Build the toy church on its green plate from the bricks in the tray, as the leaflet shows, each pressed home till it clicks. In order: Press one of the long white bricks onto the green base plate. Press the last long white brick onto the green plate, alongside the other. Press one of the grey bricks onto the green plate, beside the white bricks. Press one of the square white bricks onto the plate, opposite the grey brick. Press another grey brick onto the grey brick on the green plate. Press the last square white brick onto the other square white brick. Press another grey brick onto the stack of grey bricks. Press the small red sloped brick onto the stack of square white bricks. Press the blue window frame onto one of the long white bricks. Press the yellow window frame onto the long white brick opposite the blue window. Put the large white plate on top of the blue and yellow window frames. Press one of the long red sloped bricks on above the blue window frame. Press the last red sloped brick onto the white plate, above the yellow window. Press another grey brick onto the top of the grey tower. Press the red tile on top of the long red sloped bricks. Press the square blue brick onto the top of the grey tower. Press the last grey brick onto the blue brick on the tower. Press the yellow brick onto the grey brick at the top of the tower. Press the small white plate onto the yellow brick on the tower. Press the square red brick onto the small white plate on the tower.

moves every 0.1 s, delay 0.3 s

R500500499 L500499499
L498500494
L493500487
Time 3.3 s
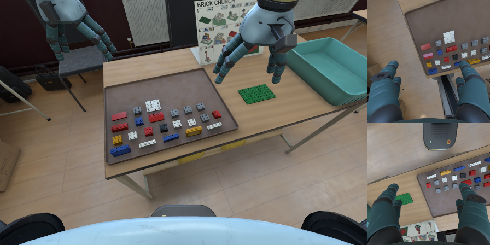C555 R534553325500600500400500500112t519434631i519566631m481566631r481434631e595505279 L431555350500600500600500500112t519566631i519434631m481434631r481566631e397513283 E500556

L486499476
R500499498 L480499467
L475499459
L471499453
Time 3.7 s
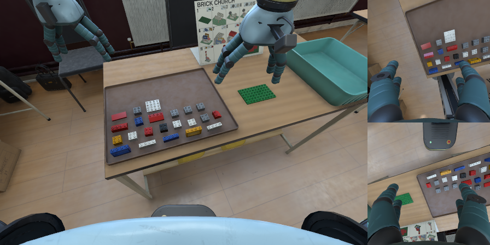C555 R534554325500600500400500500112t519434631i519566631m481566631r481434631e595505279 L429555348500600500600500500112t519566631i519434631m481434631r481566631e395514282 E500556

L471499453
L473500456
L478500463
L483500470
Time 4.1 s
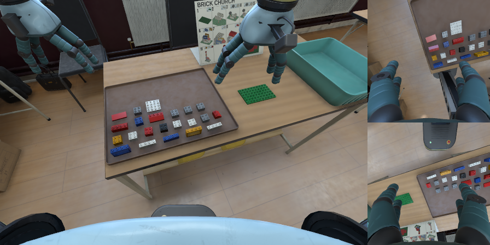C555 R534553325500600500400500500112t519434631i519566631m481566631r481434631e595505279 L421555335500600501600500500112t519566631i519434631m481434631r481566631e385517272 E500556

L489499480
L494499489
hold
hold
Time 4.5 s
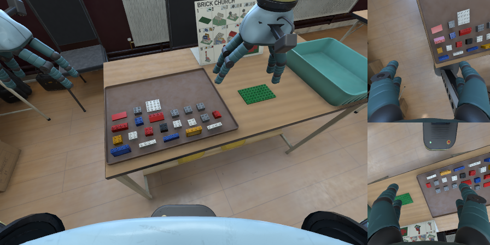C555 R534553326500600500400500500112t519434631i519566631m481566631r481434631e595505279 L414555323500600501600500500112t519566631i519434631m481434631r481566631e377524261 E500556

hold
hold
hold
L501499498
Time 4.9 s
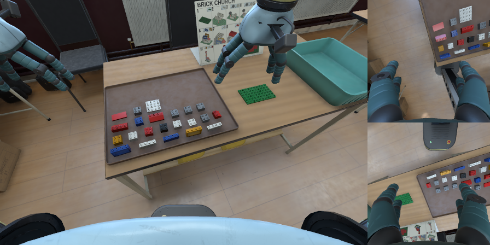C555 R534553326500600500400500500112t519434631i519566631m481566631r481434631e595505279 L412555321500600500600500500112t519566631i519434631m481434631r481566631e376526259 E500556

L501498497
hold
L501499498
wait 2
B500500501
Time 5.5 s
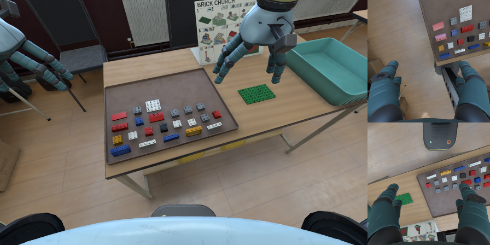C555 R534553326500600500400500500112t519434631i519566631m481566631r481434631e595505279 L412555321500600500600500500112t519566631i519434631m481434631r481566631e376526259 E500556

B501501509
B502502522
B503503537
B504504550
B505506560
B506507566
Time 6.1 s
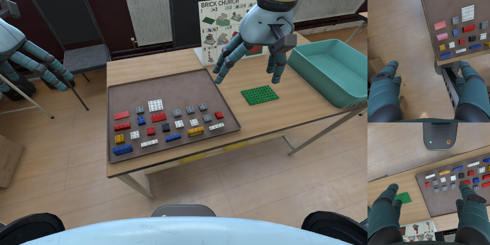C555 R534553326500600500400500500112t519434631i519566631m481566631r481434631e593505281 L412555321500600500600500500112t519566631i519434631m481434631r481566631e374526257 E500556

B506507570
B506506571
B505506569
B505506563
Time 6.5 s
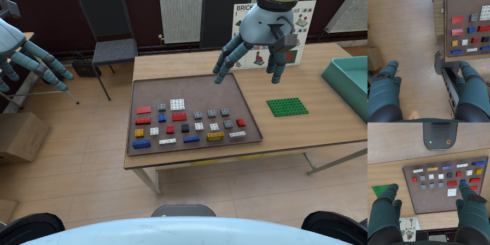C555 R534553326500600500400500500112t519434631i519566631m481566631r481434631e595505279 L412555321500600500600500500112t519566631i519434631m481434631r481566631e376526259 E500556

B505505553
B504504541
B502502528
B501501513
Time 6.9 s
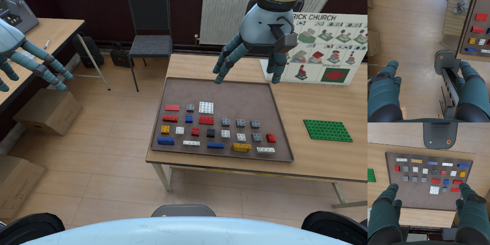C555 R534553325500600500400500500112t519434631i519566631m481566631r481434631e595505279 L412555321500600500600500500112t519566631i519434631m481434631r481566631e376526259 E500556

hold
hold
hold
hold
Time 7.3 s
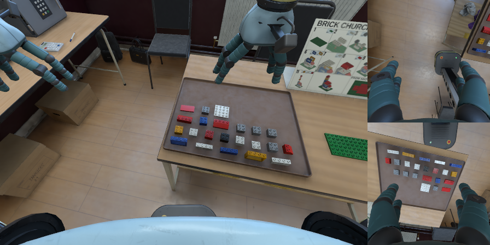C555 R534553325500600500400500500112t519434631i519566631m481566631r481434631e595505279 L413555321500600500600500500112t519566631i519434631m481434631r481566631e376526259 E500556

hold
hold
hold
E495499
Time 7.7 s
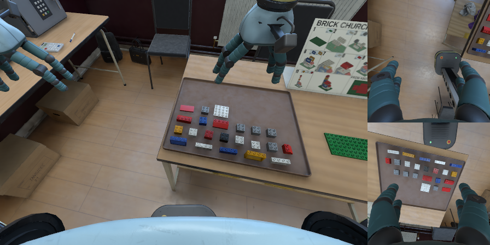C555 R534553326500600500400500500112t519434631i519566631m481566631r481434631e595505279 L412555321500600500600500500112t519566631i519434631m481434631r481566631e376526259 E500556

E474496
E443492
E409487
E386484
E378483
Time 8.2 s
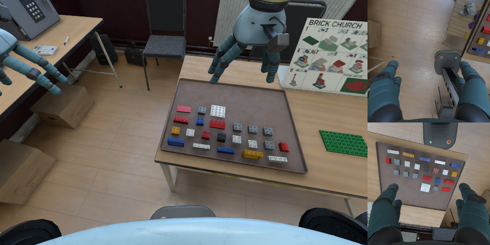C555 R529554327500600500400500494112t519434631i519566631m481566631r481434631e592505285 L408555316500600500600500506112t519566631i519434631m481434631r481566631e375526252 E496556

E389484
E415488
hold
hold
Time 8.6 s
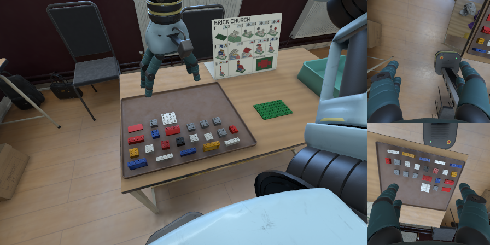C551 R483555330500600500414500449112t519434631i519566631m481566631r481434631e559506321 L381556265500600500586500551112t519566631i519434631m481434631r481566631e380527193 E469552

hold
hold
hold
hold
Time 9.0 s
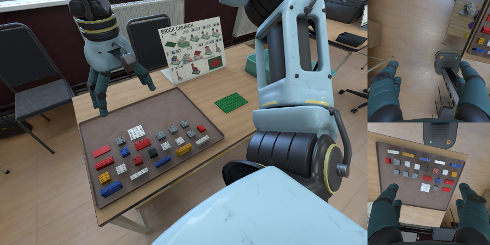C549 R462555324500600500428500431112t519434631i519566631m481566631r481434631e538507332 L377556237500600500572500569112t519566631i519434631m481434631r481566631e393528167 E456550

hold
R501500499
R500502496497499501500
R497507488492497502500e499503502
R492512477485495505500e499505504
R487516465477494508500e499508505
R482517454468495512500e500511508
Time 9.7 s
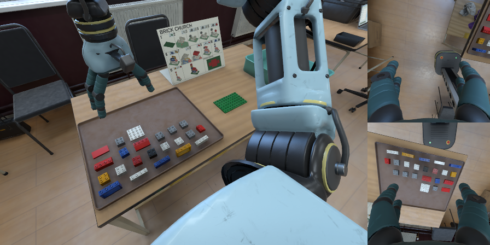C549 R461556323500600498428498430112t519434631i519566631m481566631r481434631e537507333 L377556237500600500572500569112t519566631i519434631m481434631r481566631e393528167 E456550

R476515445461497516500e501515510
R470507442455502520500e502518511
R462498446451510524500e503521512
R452489458450521525500e503523513
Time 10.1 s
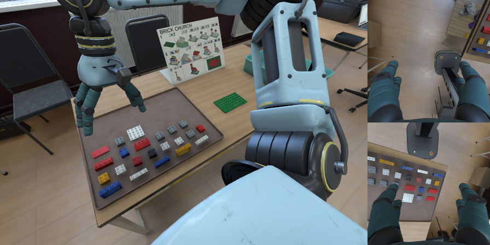C549 R456561310491595471434472430112t519434631i519566631m481566631r481434631e537509334 L377556237500600500572500569112t519566631i519434631m481434631r481566631e393528167 E456550

R443484478451533524500e502525513
R437485502456544519500e501525512
R435494526463553512500e498523510
R440507544471558501500e495520508
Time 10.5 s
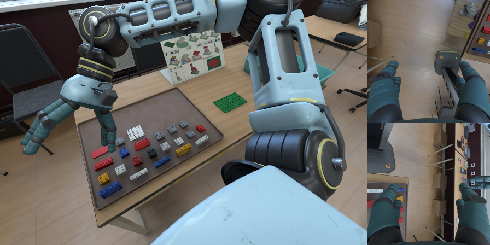C549 R441560292463560429442426467112t519434631i519566631m481566631r481434631e537515338 L377556237500600500572500569112t519566631i519434631m481434631r481566631e393528167 E456550

R451524554478559490500e491517507
R467540552483557480500e486515505
R486553544488552471500e484512504
R508563530491545462500e482511502
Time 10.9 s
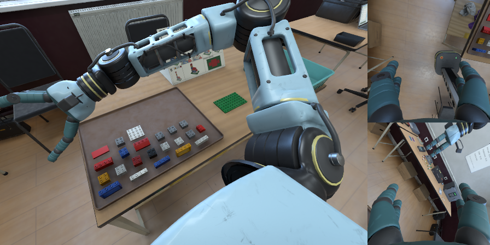C549 R416558303416527454453421540112t519434631i519566631m481566631r481434631e535523341 L377556237500600500572500569112t519566631i519434631m481434631r481566631e393528167 E456550

R529569516493536455500e481510501
R547568500494528451500e480508500
R560561488495520450500e481506499
R567550479496513451500e481505498
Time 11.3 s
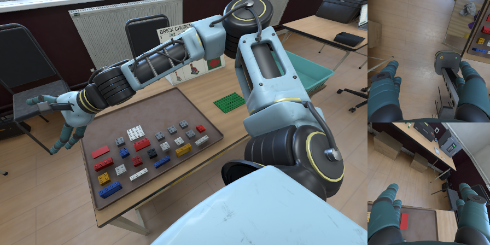C549 R413575316414551493460442571112t519434631i519566631m481566631r481434631e531526342 L377556237500600500572500569112t519566631i519434631m481434631r481566631e393528167 E456550

R569537475496507453500e482505498
R566524474497502458500e484505498
R559514476497499464500e486505498
R548507481497498471500e488504498
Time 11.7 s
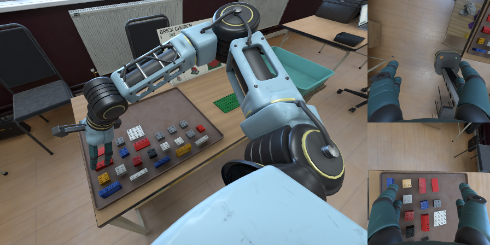C549 R435598311460591504452475584112t519434631i519566631m481566631r481434631e524529342 L377556237500600500572500569112t519566631i519434631m481434631r481566631e393528167 E456550

R535503486498498479500e491503499
R522501492498498487500
R511500496499499493500
hold
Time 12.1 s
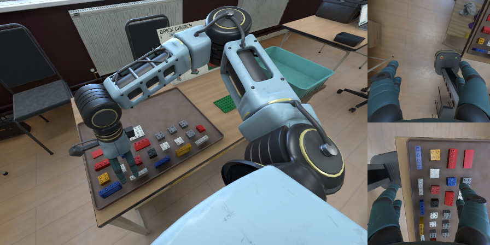C549 R452601305491600501447494584112t519434631i519566631m481566631r481434631e522530342 L377556237500600500572500569112t519566631i519434631m481434631r481566631e393528167 E456550

hold
hold
hold
hold
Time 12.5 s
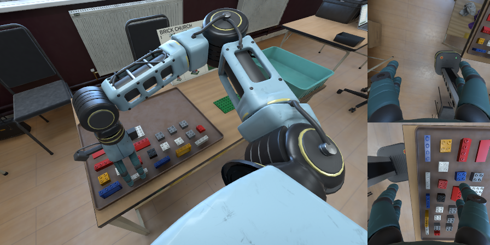C549 R456602303500600500445500584112t519434631i519566631m481566631r481434631e520531342 L377557237500600500572500569112t519566631i519434631m481434631r481566631e393528167 E456550

R503499500
hold
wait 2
Rt500503500i500497500m500497500r500504500
Rt500512500i500488500m500488500r500512500
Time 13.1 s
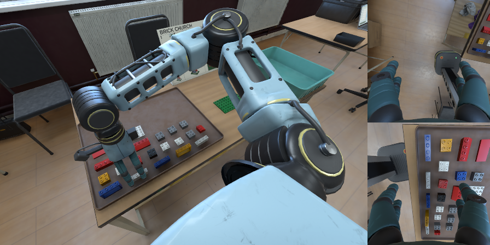C549 R456602303500600500445500584112t519434631i519566631m481566631r481434631e520531342 L377557237500600500572500569112t519566631i519434631m481434631r481566631e393528167 E456550

Rt500512500r500512500
Rt500511500i500489500m500489500r500511500
Rt500511500i500489500m500489500r500511500
Rt500511500i500489500m500489500r500511500
Rt500511500i500489500m500489500r500511500
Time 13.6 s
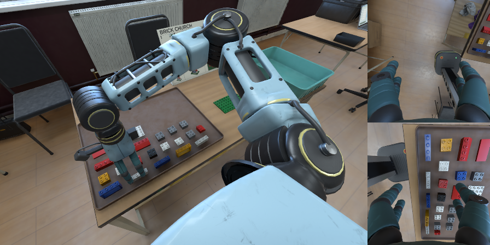C549 R456602303500600500445500584097t519444631i519557632m481557632r481443632e520531342 L377557237500600500572500569112t519566631i519434631m481434631r481566631e393528167 E456550

Rt500511500i500489500m500489500r500511500
Rt500511500i500489500m500489500r500511500
Rt500511500i500489500m500489500r500511500
Rt500512500i500489500m500489500r500512500
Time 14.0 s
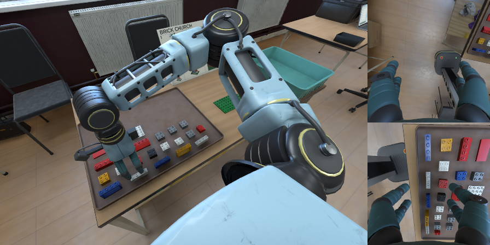C549 R456602303500600500445500584072t519457631i519545632m481545632r481455631e520531342 L377557237500600500572500569112t519566631i519434631m481434631r481566631e393528167 E456550

Rt500512500i500488500m500488500r500512500
Ri500487500m500487500r500513500
Rt500506499i500494499m500494499r500506499
Ri500493499m500493499r500506499
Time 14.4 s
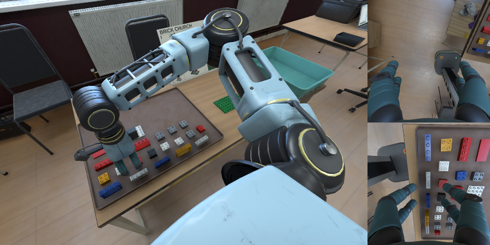C549 R456602303500600500445500584046t519471632i519533632m481533632r481468632e520531342 L377557237500600500572500569112t519566631i519434631m481434631r481566631e393528167 E456550

Rt500505499i500493498m500493498r500507498
Rt500501500i500498500m500498500r500502500
Rt500505499i500492498m500492498r500508498
R501501499t500499501i500500501m500500501r500499501
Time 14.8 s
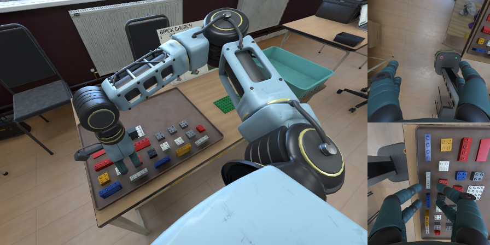C549 R456602303500600500445500584026t519480631i519522631m481522631r481479631e520531342 L377557237500600500572500569112t519566631i519434631m481434631r481566631e393528167 E456550

R501513499
R501529500r500497501
R501539500t500499500
R501541500i500501500m500501500
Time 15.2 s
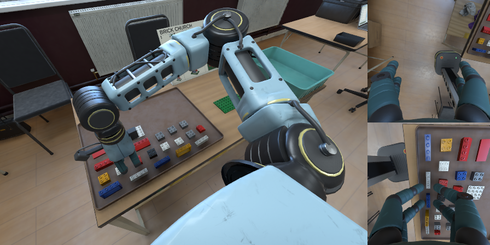C549 R456602303500600500445500584016t519484630i519516630m481516630r481484630e520531342 L377557237500600500572500569112t519566631i519434631m481434631r481566631e393528167 E456550

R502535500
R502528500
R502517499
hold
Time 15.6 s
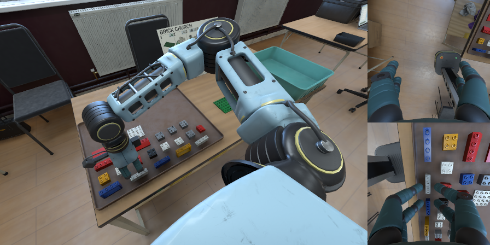C549 R456613303501600500445501584020t519481631i519518631m481518631r481482631e518536342 L377557237500600500572500569112t519566631i519434631m481434631r481566631e393528167 E456550

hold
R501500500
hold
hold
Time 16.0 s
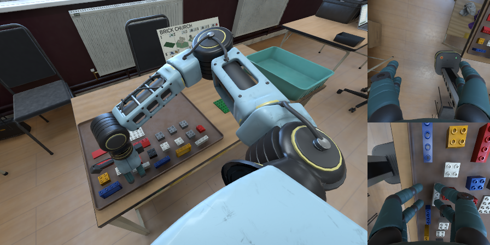C549 R456620303500600500445500584021t519481631i519518631m481518631r481481631e516540342 L377557237500600500572500569112t519566631i519434631m481434631r481566631e393528167 E456550

R502496504e501495499
R503492508500502500500
R505494514500507500500
R506500517500512500500
R506506517500511500500
R505509515
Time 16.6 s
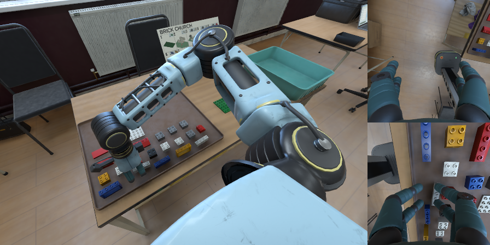C549 R456619305500600500446500584021t519481631i519518631m481518631r481481631e518538343 L377556237500600500572500569112t519566631i519434631m481434631r481566631e393528167 E456550

R504507510
hold
hold
hold
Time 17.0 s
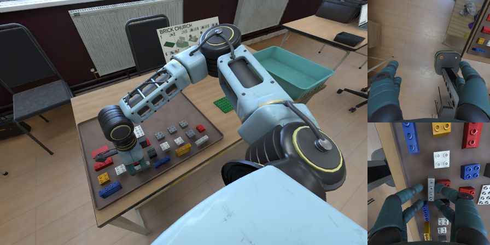C549 R458620310500600500456500590021t519481631i519518631m481518631r481481631e521539343 L377556237500600500572500569112t519566631i519434631m481434631r481566631e393528167 E456550

R501494499501503500500t500494500i500506500m500506500r500494500
R502490498501507500500t500482500i500518500m500518500r500482500
R502490498501513499500t500474500i500526500m500526500r500474500
R502494498500518499500t500480500
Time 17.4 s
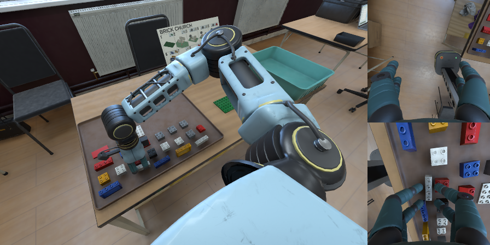C549 R458621311500600500456500590021t519481631i519519631m481519631r481481631e522539344 L377556237500600500572500569112t519566631i519434631m481434631r481566631e393528167 E456550

R501498498500521499500
R501500498500522499500
R501500499500522498500e496498499
R502500499500522498500
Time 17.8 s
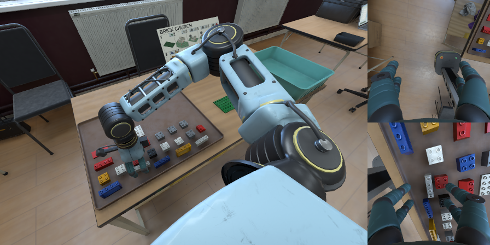C549 R458618311501600500471500596069t519456631i519542632m481542632r481458631e522538344 L377556237500600500572500569112t519566631i519434631m481434631r481566631e393528167 E456550

R502500499500522498500
R502500499501522499500
R501500499500523499500
R501500499500523499500
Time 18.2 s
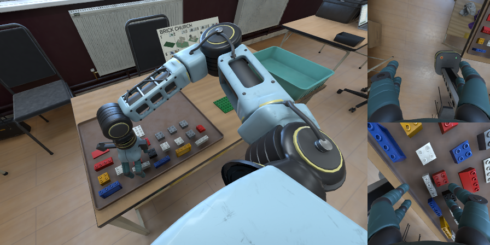C549 R458619310503600500497500600074t519455631i519545631m481545631r481455631e521538343 L377556237500600500572500569112t519566631i519434631m481434631r481566631e393528167 E456550

R501500499500523499500
R501500499500522499500e497499499
R502500499499522499500
R502499499499522499500
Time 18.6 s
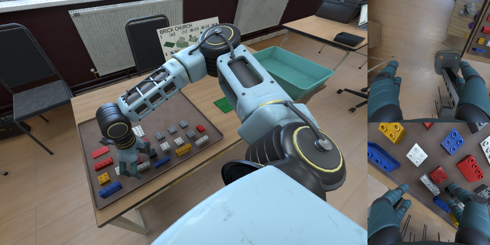C549 R459619310505600499524500597074t519455631i519545631m481545631r481455631e520538343 L377556237500600500572500569112t519566631i519434631m481434631r481566631e393528167 E456550

R502499500499522499500
R501500500499522498500
R501500499499522498500
R501500499499523499500
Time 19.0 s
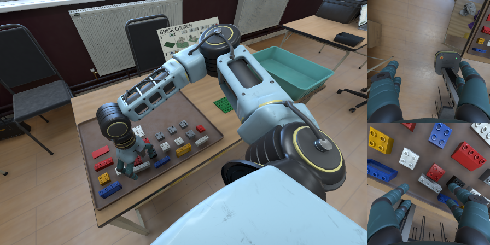C549 R459619310505600497549500587074t519455631i519545631m481545631r481455631e520538343 L377557237500600500572500569112t519566631i519434631m481434631r481566631e393528167 E456550

R502500499499523499500e500495499
R502501495499521499500e494482495
R502501492498518498500e476440476
R502500498499519499500e471426465
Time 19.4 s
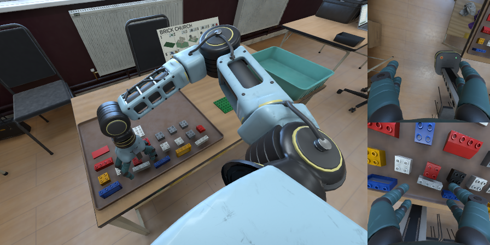C549 R459619309506600494570500571074t519455631i519545631m481545631r481455631e521539343 L377557237500600500572500569112t519566631i519434631m481434631r481566631e393528167 E456550

R502500503501518500500e475435464
R503502501501514500500e480457469
R505504498500509500500e483474477
hold
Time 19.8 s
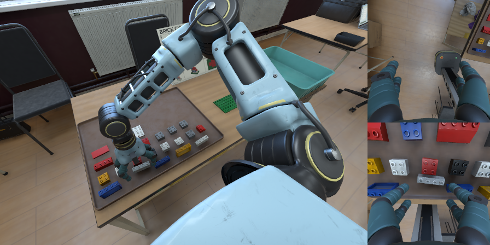C549 R459620307506599491584500554074t519455631i519545631m481545631r481455631e515524338 L377556237500600500572500569112t519566631i519434631m481434631r481566631e393528167 E456550

hold
hold
hold
R501506498
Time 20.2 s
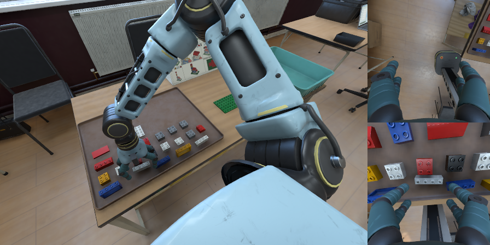C549 R460621307505599490590500544074t519455631i519545631m481545631r481455631e509512329 L377557237500600500572500569112t519566631i519434631m481434631r481566631e393528167 E456550

R502512498
R502516498e488505496
R502516499
R501513500
R501510500
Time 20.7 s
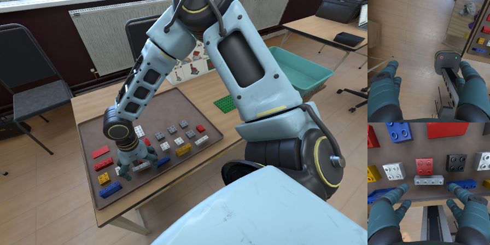C549 R460623307505599490590500544074t519455631i519545631m481545631r481455631e508513329 L377557237500600500572500569112t519566631i519434631m481434631r481566631e393528167 E456550

R501506500
hold
hold
hold
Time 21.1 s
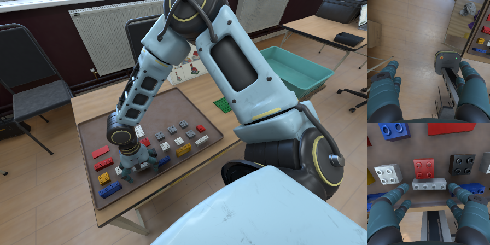C549 R460627307505599490590500544074t519455631i519545631m481545631r481455631e505515328 L377556237500600500572500569112t519566631i519434631m481434631r481566631e393528167 E456550

Rt500504500i500495500m500495500r500505500
hold
Rt500504500r500505500
Rt500504500i500495500m500495500r500505500
Rt500505500r500504500
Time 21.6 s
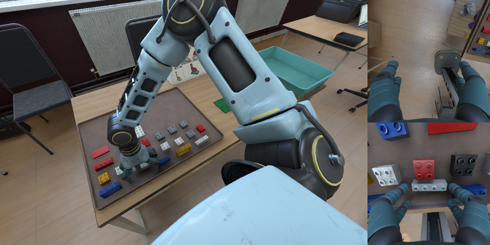C549 R460628307505599490590500544073t519456631i519545631m481545631r481455631e504515328 L377556237500600500572500569112t519566631i519434631m481434631r481566631e393528167 E456550

Rt500508499i500487499m500487499r500513499
Rt500518497i500472494m500472494r500528494
Rt500521496i500467492m500469492r500531492
Rt500514498i500476496m500486497r500514497
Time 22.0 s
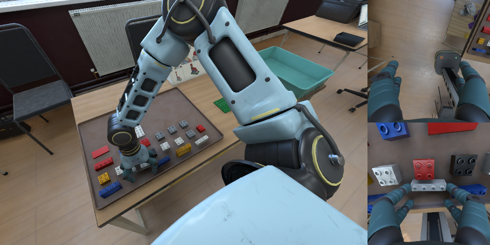C549 R460628307505599490590500544061t519462631i519539631m481538631r481462631e504515328 L377556237500600500572500569112t519566631i519434631m481434631r481566631e393528167 E456550

R502497500t500509499i500483498m500504502r500496502
R502493500t500506499i500488498m500515504r500485504
R502489500t500504500i500491499m500516504r500484504
R501487500t500502500i500494499m500513502r500487502
